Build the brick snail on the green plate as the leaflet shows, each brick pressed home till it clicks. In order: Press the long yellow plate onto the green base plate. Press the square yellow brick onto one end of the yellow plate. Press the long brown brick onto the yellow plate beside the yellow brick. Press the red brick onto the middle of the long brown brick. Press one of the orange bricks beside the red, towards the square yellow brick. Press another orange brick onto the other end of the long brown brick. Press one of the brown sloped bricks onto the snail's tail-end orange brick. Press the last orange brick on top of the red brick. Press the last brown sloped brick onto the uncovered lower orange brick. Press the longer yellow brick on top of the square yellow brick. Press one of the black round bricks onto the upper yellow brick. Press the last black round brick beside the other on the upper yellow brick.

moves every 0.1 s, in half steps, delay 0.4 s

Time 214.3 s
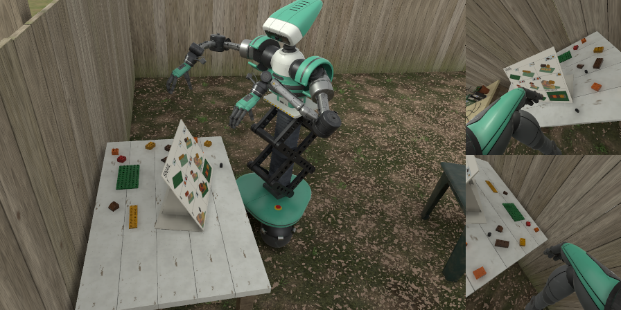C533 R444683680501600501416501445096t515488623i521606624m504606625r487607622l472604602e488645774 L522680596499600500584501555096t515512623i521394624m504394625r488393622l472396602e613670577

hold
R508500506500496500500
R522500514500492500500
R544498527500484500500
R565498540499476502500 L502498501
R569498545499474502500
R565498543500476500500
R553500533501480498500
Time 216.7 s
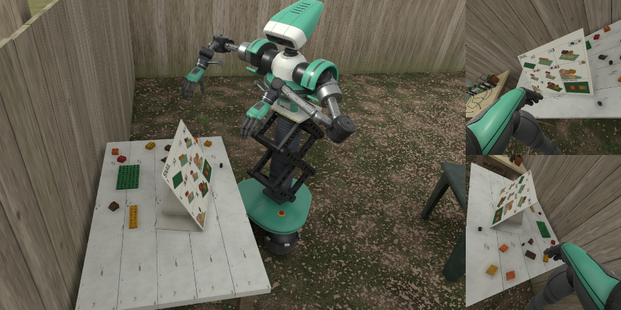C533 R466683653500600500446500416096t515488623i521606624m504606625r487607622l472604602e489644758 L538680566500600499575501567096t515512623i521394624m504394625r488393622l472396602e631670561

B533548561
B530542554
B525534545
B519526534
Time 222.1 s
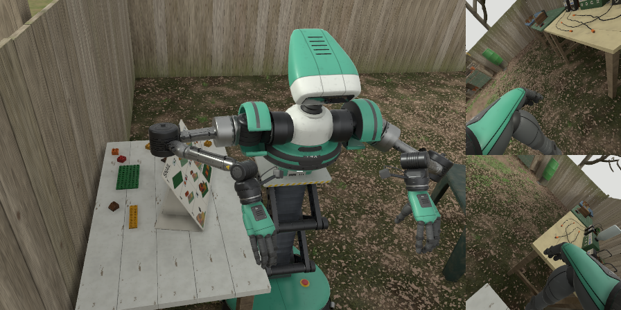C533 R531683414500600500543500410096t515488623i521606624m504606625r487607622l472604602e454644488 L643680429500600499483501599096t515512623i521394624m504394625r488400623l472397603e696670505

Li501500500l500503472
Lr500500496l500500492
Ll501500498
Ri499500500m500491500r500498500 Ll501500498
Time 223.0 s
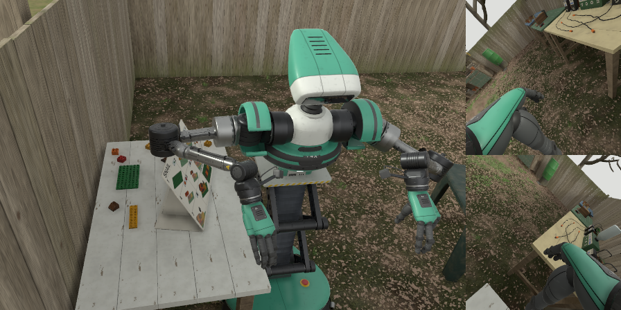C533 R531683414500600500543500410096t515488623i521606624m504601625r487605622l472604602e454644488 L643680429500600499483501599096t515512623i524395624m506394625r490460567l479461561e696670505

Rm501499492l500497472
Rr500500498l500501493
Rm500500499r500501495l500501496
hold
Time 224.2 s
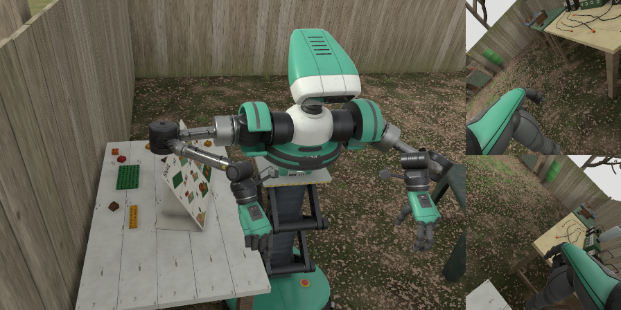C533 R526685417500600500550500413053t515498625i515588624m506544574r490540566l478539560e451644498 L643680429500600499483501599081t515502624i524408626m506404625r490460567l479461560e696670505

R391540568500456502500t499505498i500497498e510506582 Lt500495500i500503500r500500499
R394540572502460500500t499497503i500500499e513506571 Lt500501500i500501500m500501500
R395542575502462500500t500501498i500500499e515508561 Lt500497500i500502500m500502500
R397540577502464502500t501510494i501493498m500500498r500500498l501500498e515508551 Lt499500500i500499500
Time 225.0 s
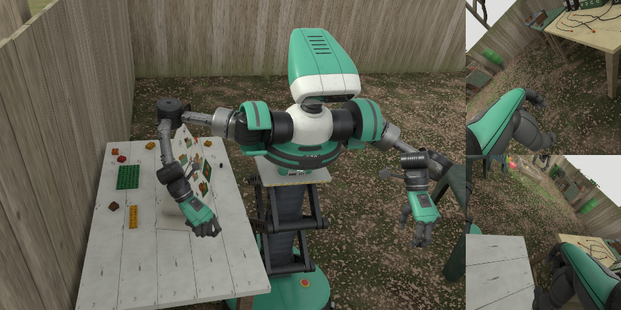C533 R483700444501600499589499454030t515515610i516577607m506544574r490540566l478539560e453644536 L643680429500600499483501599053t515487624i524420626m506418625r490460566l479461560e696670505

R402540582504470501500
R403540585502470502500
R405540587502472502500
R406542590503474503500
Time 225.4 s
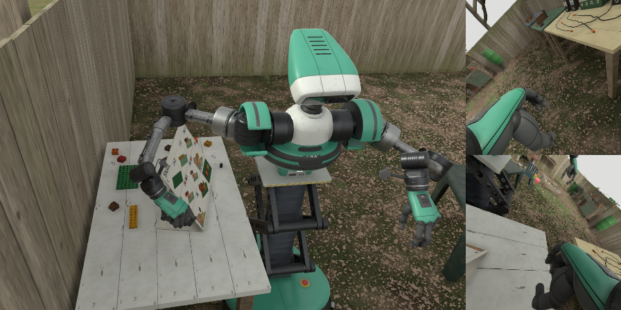C533 R462708460500600499597499476027t516518607i516575607m506544574r490540566l479539560e456645542 L643680429500600499483501599053t515487624i524419626m506419625r490460566l479461560e696670505

R406542590503474503500
R407542588503472503500
R409544584503474503500
R420556572504478501500
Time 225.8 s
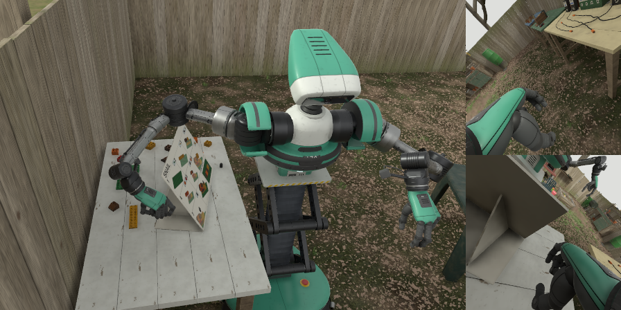C533 R442717478501600498600499496028t516517606i516576607m506544574r490540566l479539560e457645544 L643680429500600499483501599053t515487624i524419626m506419625r490460566l479461560e696670505

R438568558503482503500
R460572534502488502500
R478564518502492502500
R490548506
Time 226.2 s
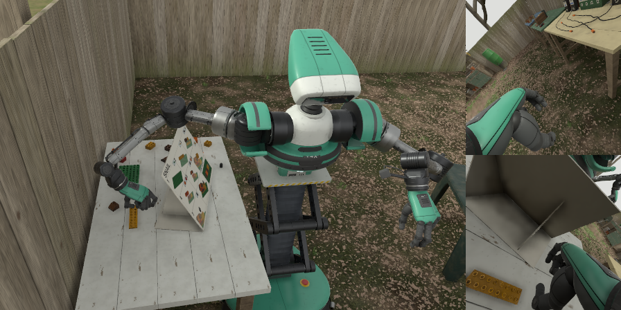C533 R424726496501600499599499513028t516517606i516576607m506544574r490540566l479539560e455647539 L643680429500600499483501599053t515487624i524419626m506419625r490460566l479461560e696670505

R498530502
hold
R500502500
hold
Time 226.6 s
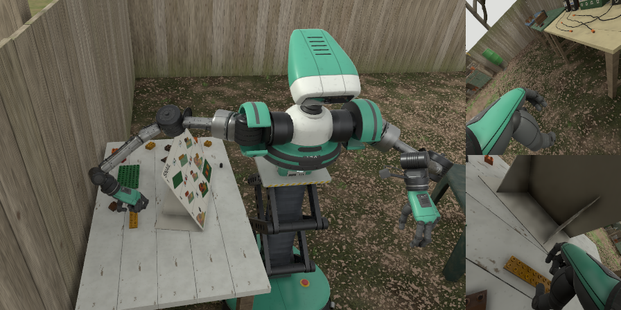C533 R416740503501600499598499521028t516517606i516576607m506544574r490540566l479539560e453653532 L642680429500600499483501599053t515487624i524419626m506419625r490460566l479461560e696670505

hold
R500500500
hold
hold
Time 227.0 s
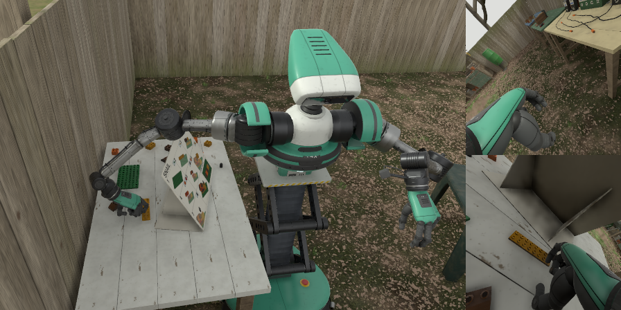C533 R416743503500600500598500521028t516517606i516576607m506544574r490540566l479539560e453654531 L643680429500600499483501599053t515487624i524419626m506419625r490460566l479461560e696670505

R505488505
R511476515
R525476536
R539482554
R542492559
R538502551
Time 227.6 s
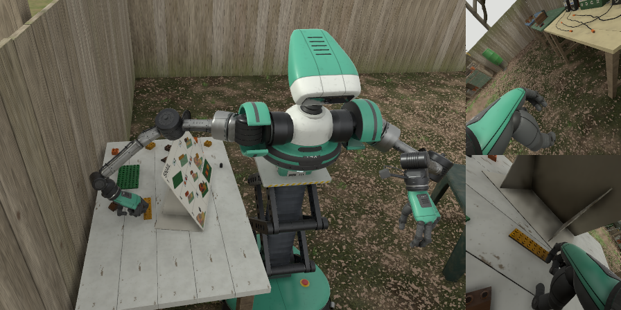C533 R417742504500600500598500521028t516517606i516576607m506544574r490540566l479539560e453652534 L642680429500600499483501599053t515487624i524419626m506419625r490460566l479461560e696670505

R524512532
R513518515
hold
R502504502
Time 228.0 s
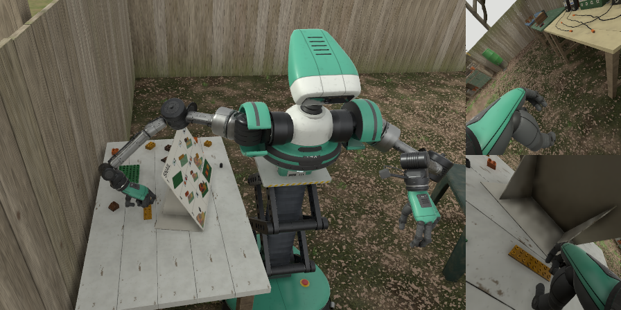C533 R424739515500600500598501521028t516517606i516576607m506544574r490540566l479539560e458648547 L643680429500600499483501599053t515487624i524419626m506419625r490460566l479461560e696670505

hold
hold
hold
hold
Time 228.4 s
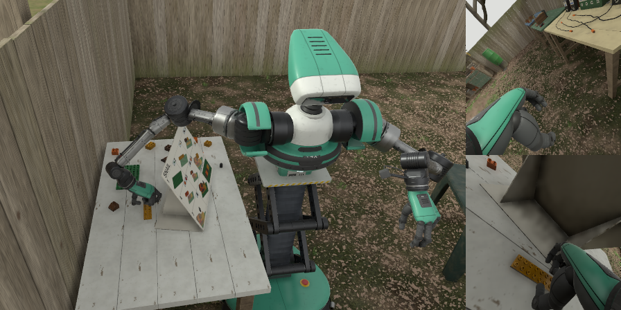C533 R427741518500600500598500521028t516517606i516576607m506544574r490540566l479539560e459648548 L642680429500600499483501599053t515487624i524419626m506419625r490460566l479461560e696670505

R498504500
R500508500
R500508500
R500508500
R500508500
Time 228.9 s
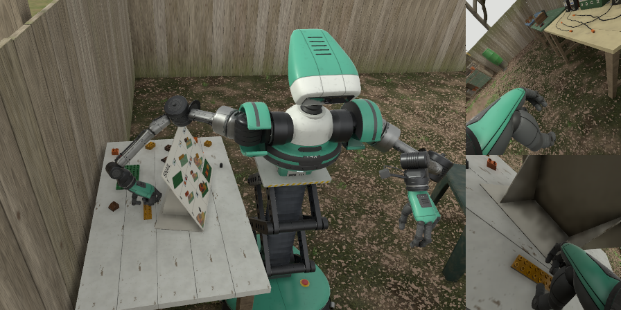C533 R427742518500600500598500521028t516517606i516576607m506544574r490540566l479539560e459648548 L643680429500600499483501599053t515487624i524419626m506419625r490460566l479461560e696670505

R500510502
R500508502
R500508500
R500508500
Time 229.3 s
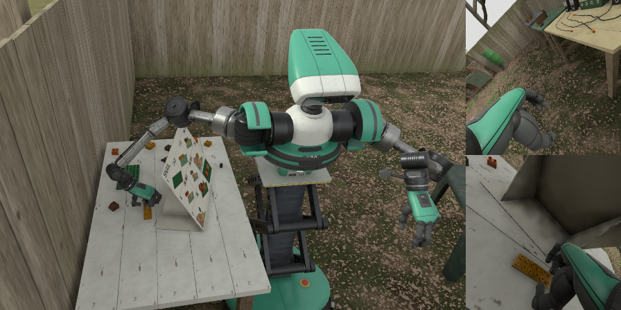C533 R427744518500600500598500521028t516517606i516576607m506544574r490540566l479539560e458650547 L643680429500600499483501599053t515487624i524419626m506419625r490460566l479461560e696670505

R500510500
R500508500
R500506500
R500504500
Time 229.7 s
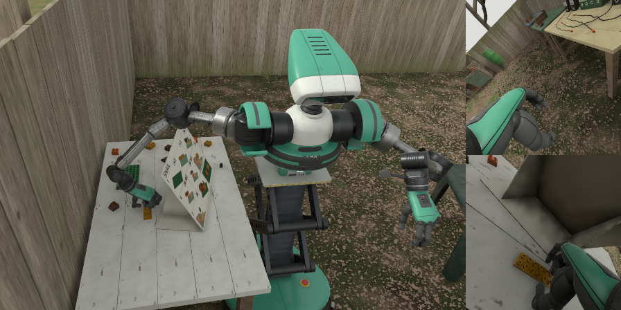C533 R427745518500600500598500521028t516517606i516576607m506544574r490540566l479539560e458651547 L643680429500600499483501599053t515487624i524419626m506419625r490460566l479461560e696670505

R500504500
R500504500
R500504500
R500504500
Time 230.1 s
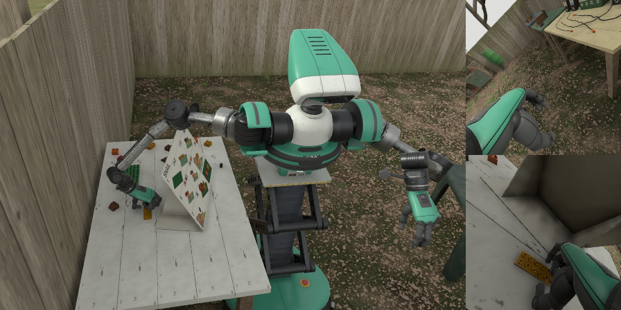C533 R427747518500600500598500521028t516517606i516576607m506544574r490540566l479539560e458651546 L643680429500600499483501599053t515487624i524419626m506419625r490460566l479461560e696670505

R500504500
R500504500
R500504500
R500504500
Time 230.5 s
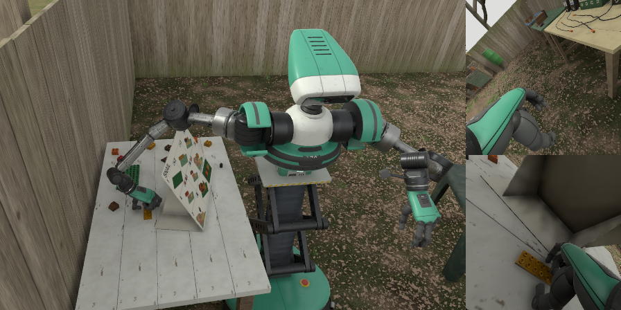C533 R427748518500600500598500521028t516517606i516576607m506544574r490540566l479539560e458652546 L643680429500600499483501599053t515487624i524419626m506419625r490460566l479461560e696670505

R500500500
Ri499500501
Ri499501501
hold
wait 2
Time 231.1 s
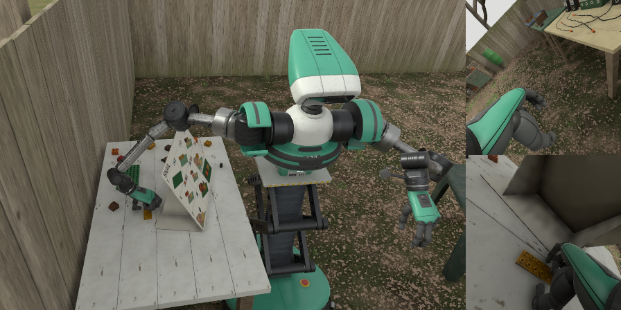C533 R427748518500600500598500521028t516517606i516576607m506544574r490540566l479539560e458652546 L643680429500600499483501599053t515487624i524419626m506419625r490460566l479461560e696670505

Rt500504500i500496501
Rt501505500
Ri501495500
Rt501503500i501495500
Ri500495500
Ri500495500
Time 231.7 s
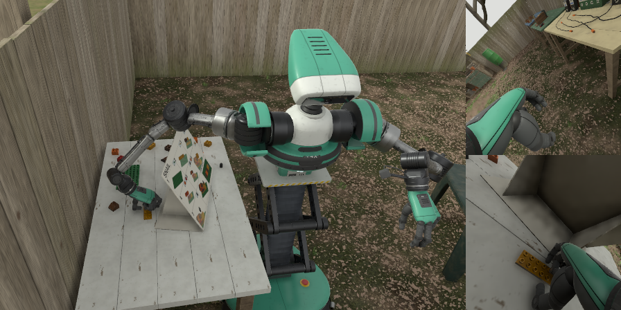C533 R427748518500600500598500521024t516520606i516574608m506544574r490540566l479539560e458652546 L643680429500600499483501599053t515487624i524419626m506419625r490460566l479461560e696670505

Rt500502500i500495500
Rt500503500i500495500
Rt500500499i500499500
Rt500502499i500498499m500500498r500500498l500500498
